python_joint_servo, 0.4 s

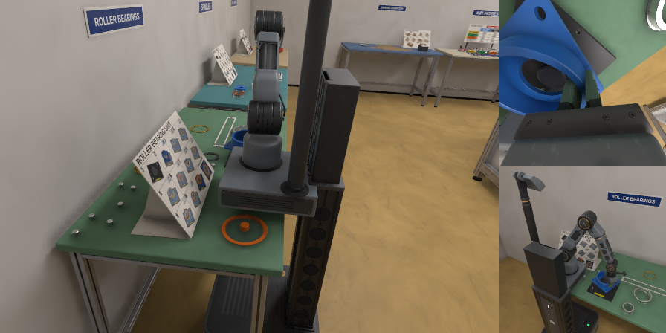R joints 84 24 131 -1 24 -42, 96 -338 102, 0 -1 -100, -66 -75 1, 12. Torso joints 585. Base. Camera 7 1005 677, 8 -87 -49, -99 -12 5
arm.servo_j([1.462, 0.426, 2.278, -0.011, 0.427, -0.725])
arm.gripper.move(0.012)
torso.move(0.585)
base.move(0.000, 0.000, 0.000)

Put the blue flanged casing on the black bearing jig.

arm.servo_j([1.489, 0.480, 2.283, 0.027, 0.381, -0.793])
arm.gripper.move(0.000)
